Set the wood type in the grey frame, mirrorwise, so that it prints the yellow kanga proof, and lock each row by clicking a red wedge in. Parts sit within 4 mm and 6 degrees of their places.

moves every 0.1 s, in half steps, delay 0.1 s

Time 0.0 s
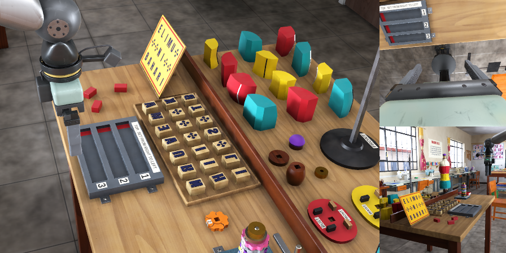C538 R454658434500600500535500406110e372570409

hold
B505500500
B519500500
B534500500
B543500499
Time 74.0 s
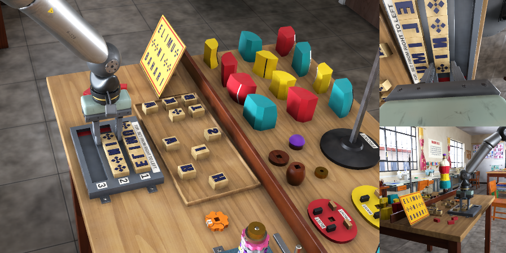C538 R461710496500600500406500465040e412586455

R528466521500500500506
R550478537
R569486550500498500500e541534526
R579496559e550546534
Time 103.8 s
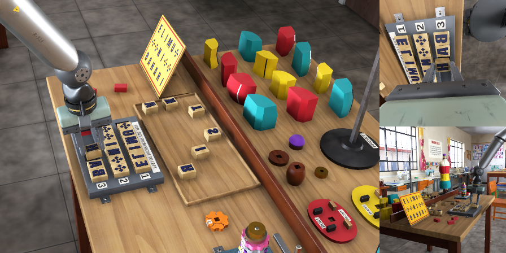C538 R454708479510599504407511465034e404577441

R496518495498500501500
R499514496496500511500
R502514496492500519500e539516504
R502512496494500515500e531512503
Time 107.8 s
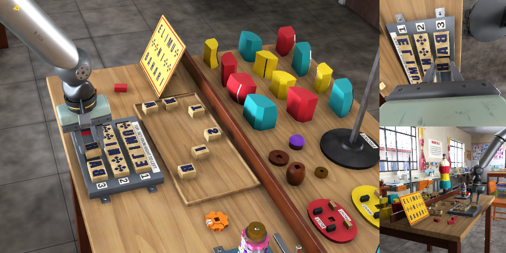C538 R454708479509600504407510465034e406578442

R496518495500500500500
R499514496496500511500
R503514497492500519500
R502512496496500514500
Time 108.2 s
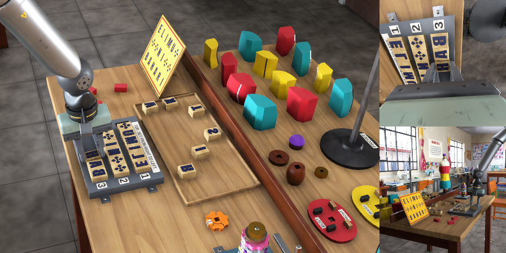C538 R454712478504600502406504465034e411581444

R502508496498500504500
hold
hold
R502508496498500501510
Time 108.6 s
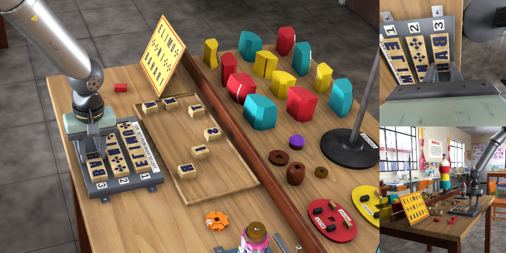C538 R454712478500600501406501465034e412581444

R502508496498500501506
R502502499
hold
hold
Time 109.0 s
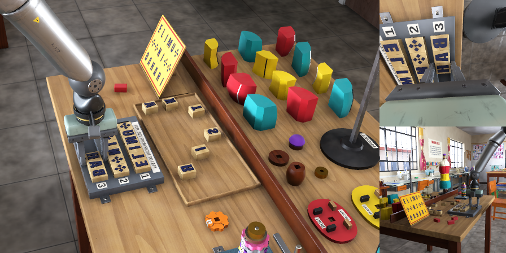C538 R455713477500600500406500465040e413582445

hold
R498474501
R499452506
R505454516
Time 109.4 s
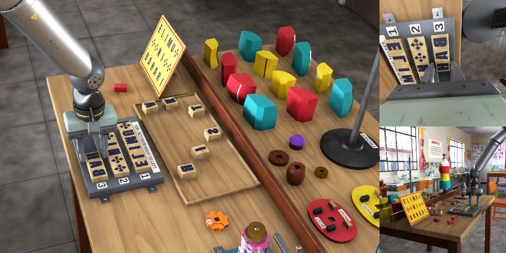C538 R455708478500600500406500465040e409579442

R516470533500498500506
R528482557
R539490577
R546496589
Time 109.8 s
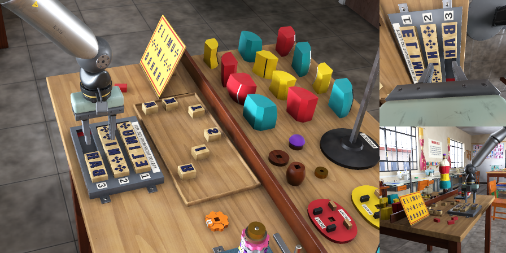C538 R461703490500600500407500464046e411582447

R549498592500498500500
R550500593
R549502592502498499500
R549502592e538552547
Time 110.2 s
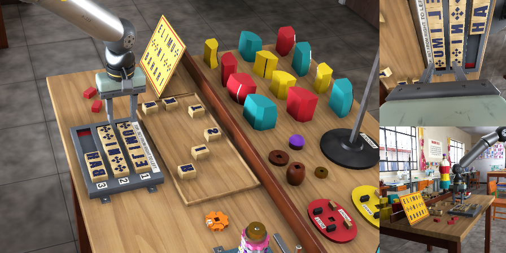C538 R472703510500600500407500463046e419592459

R549500592502498499500
R546504586
R540510581500498500500
R532518559
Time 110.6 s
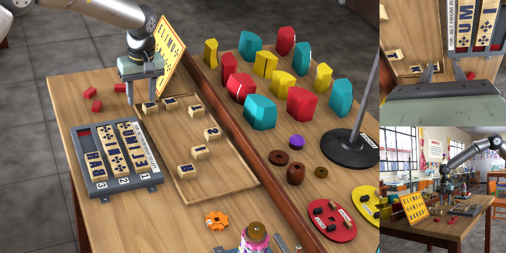C538 R482704530499600499408499462046e427606470

R523522538
R509512518
R502504506
hold
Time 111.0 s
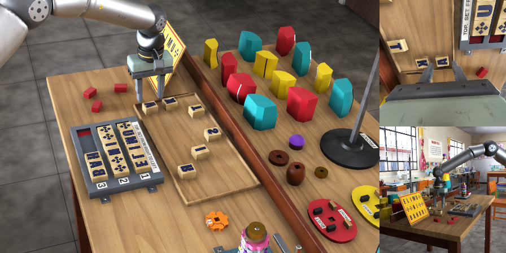C538 R485707535500600500408499462046e429612473

hold
R500524500502494499500
R502544499502488499500
R502542499
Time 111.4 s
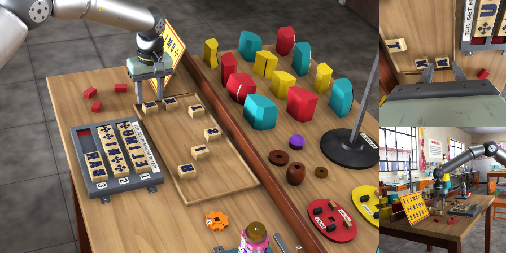C538 R485712535500600500409500457046e430613474

R500524500
R500510500
hold
hold
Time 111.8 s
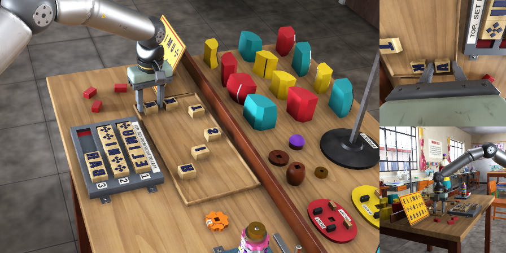C538 R485715535500600500410500457046e431615475

R500500500500500500479
hold
hold
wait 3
R500478500
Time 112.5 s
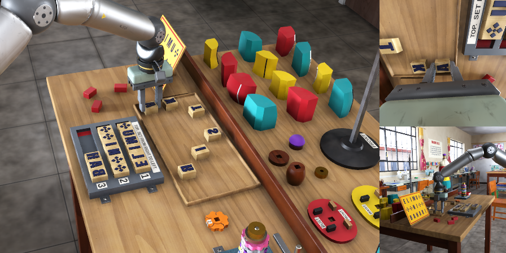C538 R485715535500600500410500457034e431615475

R499454498
R491446489
R481454474499502498500
R469466453500502497500
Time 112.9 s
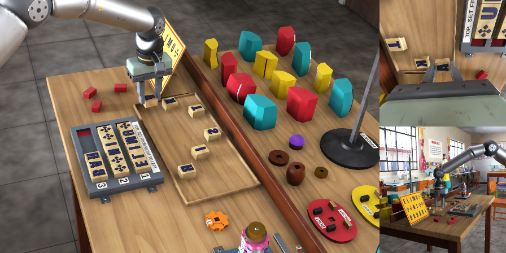C538 R483706533500600500410501457034e427607471

R456480436502502496500
R450490425502504496500
R446496420500504497500
R446500420500504497500
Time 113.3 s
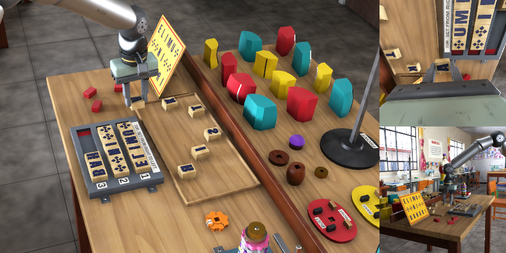C538 R474702518504600502409504459034e418592461

R446500420502504496500
R447500419502504496500
R447500419500504497500
R450504425500504497500
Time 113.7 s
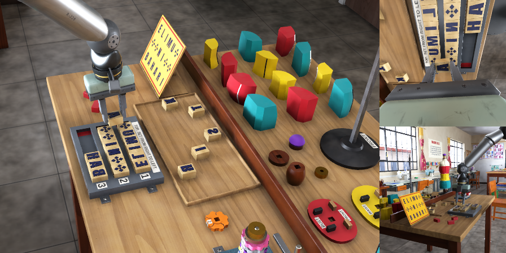C538 R461702500507600503408508462034e408582449

R453508433500504497500
R464514449500504497500
R479518468
R490512485
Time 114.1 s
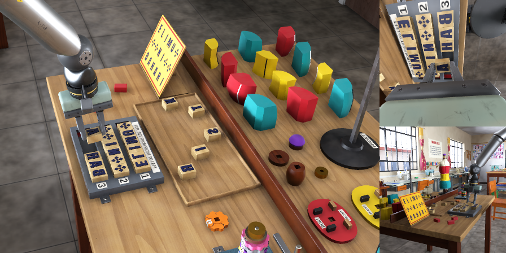C538 R452704487510599504407510465034e403578444

R498504494500500500500
R500500500
hold
R500502500
R500516500
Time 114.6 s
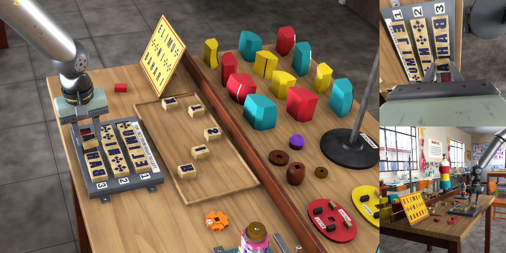C538 R452705486510599504407510465034e403578444

R500530500
R499528498
R496520495
R499514496498500510500
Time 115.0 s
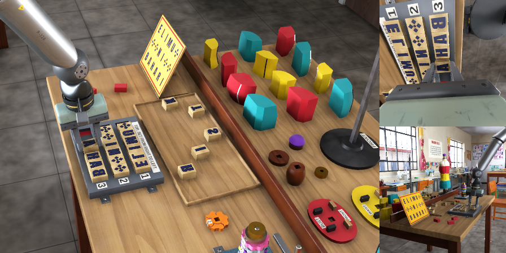C538 R451711486510599504407510465034e406580447

R502512496494500521500
R502512496494500515500
R502508499498500504510
R502502499500500500506
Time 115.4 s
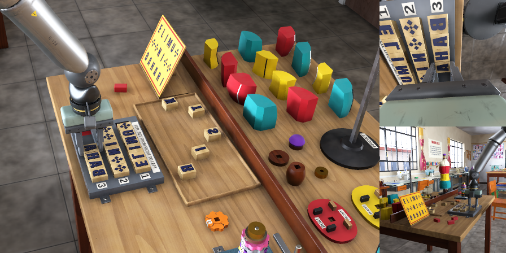C538 R452713485500600501406500465035e411582448

R502500499500500500500
hold
hold
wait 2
R500478500
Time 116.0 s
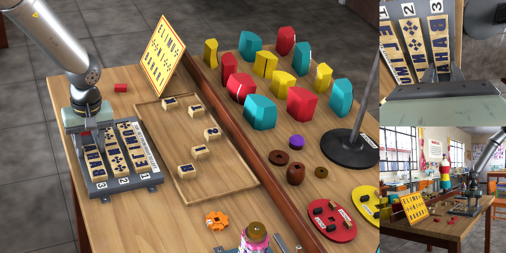C538 R452713485500600500406500465040e411582448

R503458500e486482473
R515456496
R533466494500500500506
R556476490
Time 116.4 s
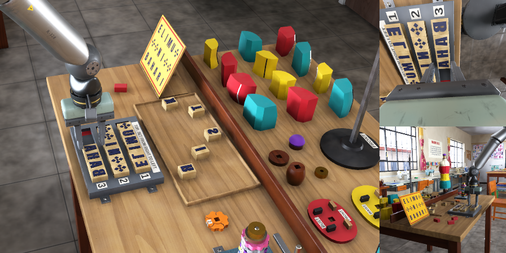C538 R454705484500600501406500465043e409580443

R577486484
R590494481
R595498480
R597500480
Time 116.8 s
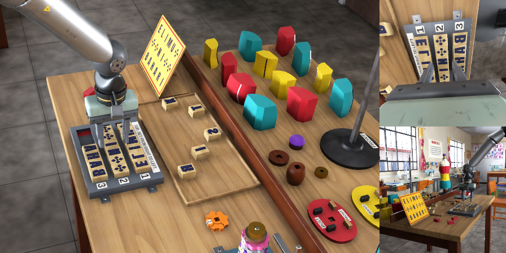C538 R472702481500600501406500465046e418583443

R597502480
R595502480
R593500481500498500500
R590504484
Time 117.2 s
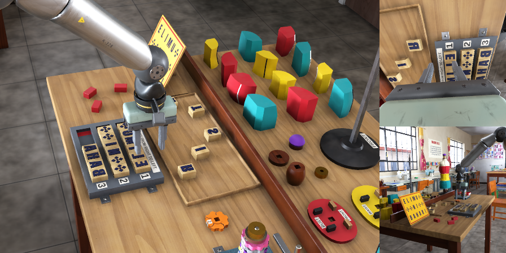C538 R493703476500600500406500465046e430591444

R580510484
R560518488
R539520491
R520514496
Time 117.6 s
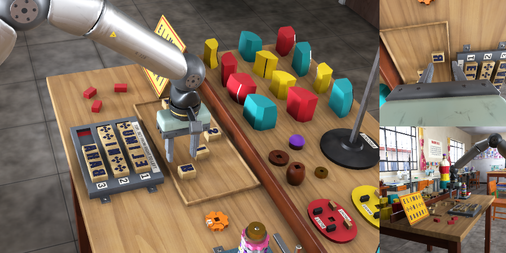C538 R509706473499600500407500464046e439598444

hold
hold
hold
hold
R500524500499502498500
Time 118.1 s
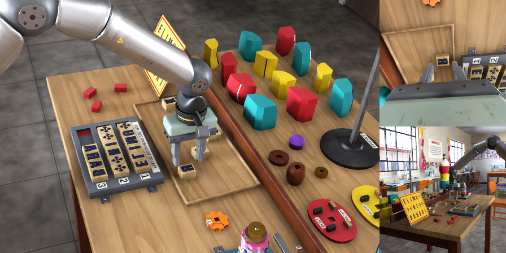C538 R511707473500600500407500464046e440599444

R500544500
R500540500500502500500
R500524497
R500512500
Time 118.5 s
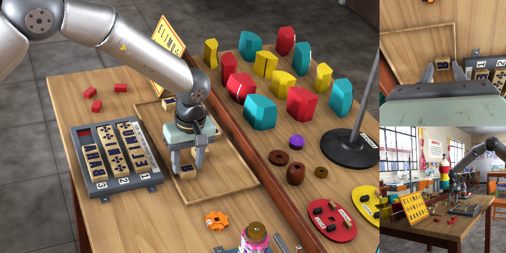C538 R511714473500600500406500465046e443602446

hold
R500500500
R500500500500500500479
R500500500
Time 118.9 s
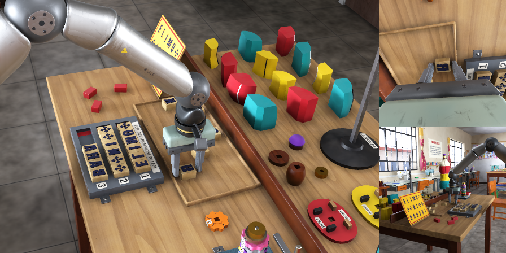C538 R511715473500600500406500466046e443602446

hold
hold
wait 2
R500476500
R498454501500498500500
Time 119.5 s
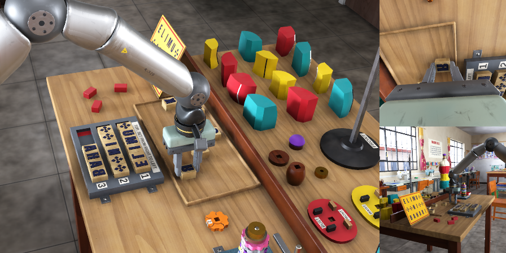C538 R510714473500600500406500466034e442602445

R490448503500486500500
R479454506500468500500
R462466510499444498500
R447480517500424497500
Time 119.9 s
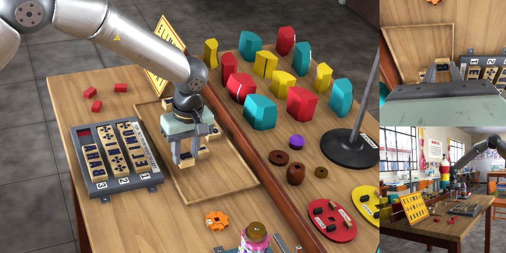C538 R507704474501600500414501449034e436595442

R438492522500412497500
R435498522497406497500e476474473
R435500522497404497500e479478474
R437500520497404497500
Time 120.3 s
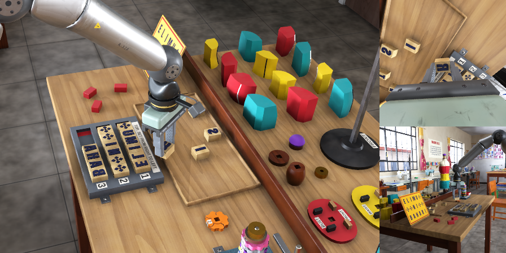C538 R493702478503600501466502406034e430589437

R435500522497404497500
R435500522497404497500
R434500520497406497500
R435500522495406497500
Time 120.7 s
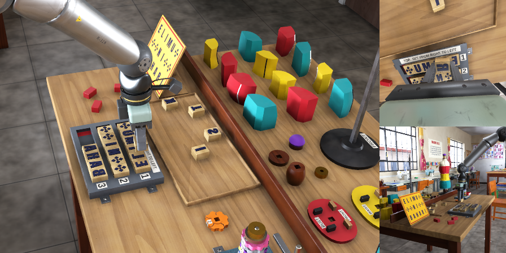C538 R481702482505600502531500405034e426585434

R435500522493404495500
R435500522493404495500
R435500522495406497500
R436500523495406497500
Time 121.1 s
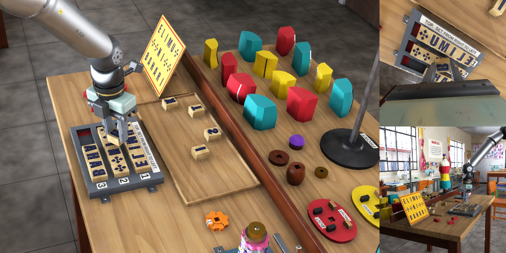C538 R464702488508600502591494459034e421582432

R438504519493412495500
R444508517493420495500
R460514514495440497500
R474516509497462497500
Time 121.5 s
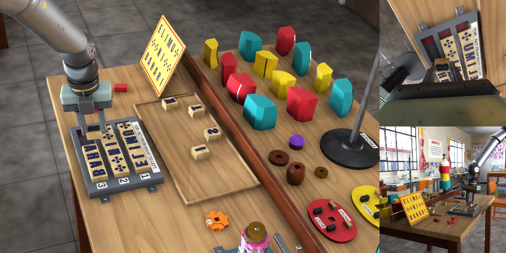C538 R452703492509600503598490517034e419581432

R487512503500480500500
R496504501500494500500
hold
hold
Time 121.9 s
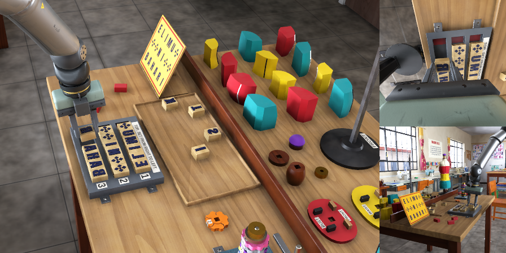C538 R449705493510599504593489535034e420581433

R502516499
R502532499
R499530498
R497518497500500503500e518510503
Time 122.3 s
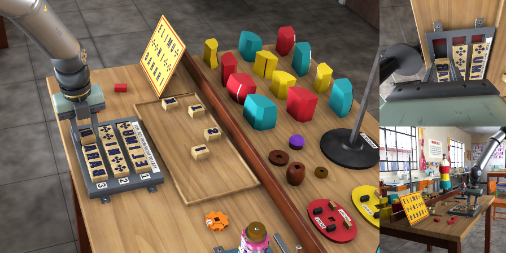C538 R449710493510599504593489535034e422583435

R499514496496500511500e535516495
R503514495492500519500
R502512496496500514500
R502506499498500504510
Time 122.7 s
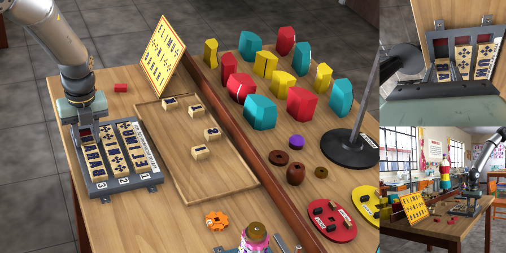C538 R449713492501600500594499535034e430587434

R502502499500500500506
hold
hold
hold
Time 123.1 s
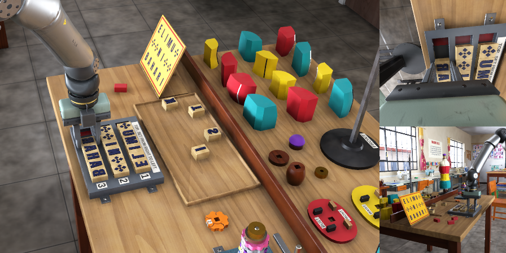C538 R449713492500600500594500535038e430587434

hold
hold
hold
R500478500
R503458500
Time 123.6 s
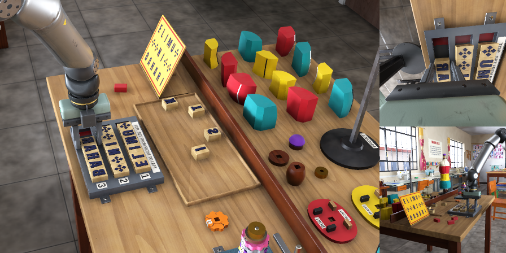C538 R449713492500600500594500535040e429587433

R514456499
R533464499500498500506
R557476500
R577486500500498500500
